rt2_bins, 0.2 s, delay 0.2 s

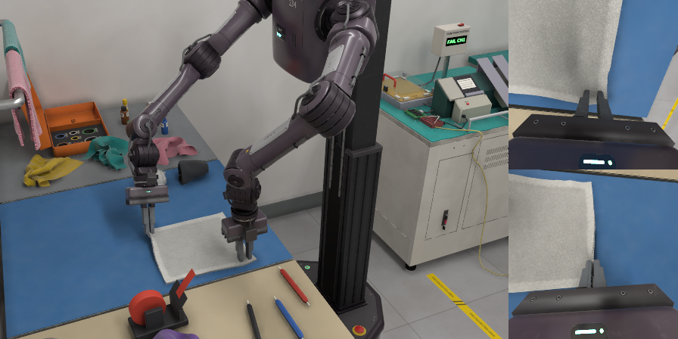R 584 54 814, 15 47 -87, 99 0 17, 2. L 380 248 795, 1 -1 -100, -100 0 -1, 13. Base. Camera 838 1335 1744, -35 -79 -50, -91 41 -1

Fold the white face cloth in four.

0 128 128 128 128 128 128 255 129 127 135 129 129 128 217 128 128 128
